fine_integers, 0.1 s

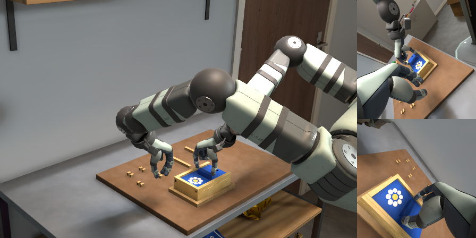R 491 5 89, 0 1 -100, 98 -17 0, 32, tips 12 8 104, 12 67 105, 5 38 52, -8 36 46. L 527 181 138, 0 0 -100, 19 98 0, 14, tips 13 -26 104, 20 -53 105, 6 -52 105, -8 -34 55. Base. Camera -125 1116 771, 50 -78 -38, -83 -56 4
49108,546,8945,-24019,-20158,-163,3202,1160,783,10445,1215,6710,10520,536,3779,5241,-838,3638,4646,52718,18118,13842,3060,31247,-62,1400,1265,-2598,10439,2003,-5270,10550,576,-5246,10550,-828,-3370,5502,0,0,0

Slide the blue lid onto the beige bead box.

49054,504,11178,-24012,-20160,-155,3961,1160,183,10445,1215,7410,10520,536,3679,5541,-837,3538,4846,52708,18079,13855,3060,31247,-55,1403,1282,-2539,10442,2005,-5264,10551,578,-5239,10552,-826,-3369,5512,-2,-5,0
